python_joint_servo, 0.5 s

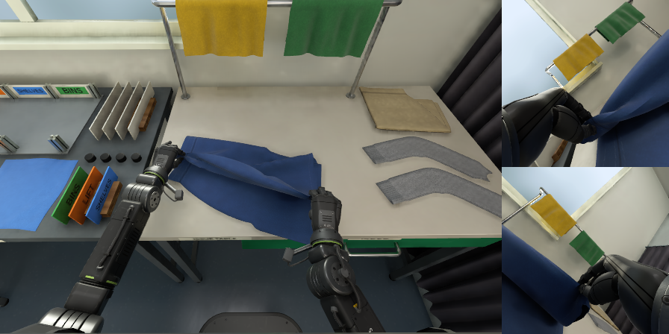R joints -28 13 -20 128 -71 -33 71, 417 -160 880, 76 -9 -65, 64 -8 76, 0, tips 14 43 101, 20 48 106, 3 44 105, -10 39 102, -23 41 92. L joints 4 21 -11 92 23 -11 -2, 597 221 835, 69 -14 -71, -70 14 -70, 0, tips 14 -28 105, 19 -42 106, 2 -40 107, -10 -38 102, -24 -74 92. Torso joints 730. Base. Head 0 53. Camera 126 0 1392, 60 0 -80, 0 -100 0
right.servo_j([-0.491, 0.222, -0.356, 2.238, -1.236, -0.569, 1.231])
right.gripper.move(0.000)
right.move_thumb(0.014, 0.043, 0.101)
right.move_index(0.020, 0.048, 0.106)
right.move_middle(0.003, 0.044, 0.105)
right.move_ring(-0.010, 0.039, 0.102)
right.move_little(-0.023, 0.041, 0.092)
left.servo_j([0.078, 0.368, -0.187, 1.614, 0.403, -0.193, -0.027])
left.gripper.move(0.000)
left.move_thumb(0.014, -0.028, 0.105)
left.move_index(0.019, -0.042, 0.106)
left.move_middle(0.002, -0.040, 0.107)
left.move_ring(-0.010, -0.038, 0.102)
left.move_little(-0.024, -0.074, 0.092)
torso.move(0.730)
base.move(0.000, 0.000, 0.000)
head.move(-0.001, 0.921)

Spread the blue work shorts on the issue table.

right.servo_j([-0.545, 0.326, -0.473, 2.019, -1.917, -0.711, 1.957])
right.move_thumb(0.017, 0.062, 0.089)
right.move_index(0.016, 0.028, 0.097)
right.move_middle(0.004, 0.035, 0.101)
left.servo_j([0.047, 0.384, -0.227, 1.538, 0.418, 0.049, -0.030])
left.move_thumb(0.017, -0.061, 0.088)
left.move_index(0.015, -0.021, 0.095)
left.move_middle(0.005, -0.029, 0.100)
left.move_ring(-0.010, -0.039, 0.103)
left.move_little(-0.023, -0.075, 0.091)
